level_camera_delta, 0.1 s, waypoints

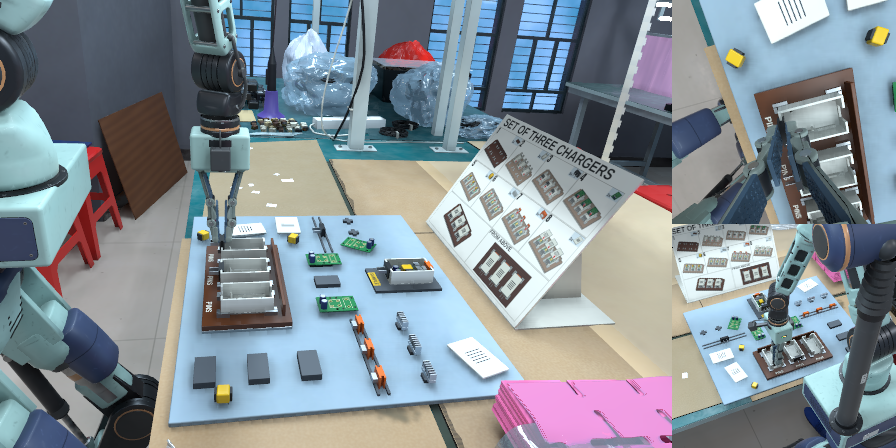R -174 411 845, 0 100 0, 98 0 19, 8. Base. Camera 489, 3 41 91, 100 -8 0

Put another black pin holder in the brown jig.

R500516500501501500497 B500500500
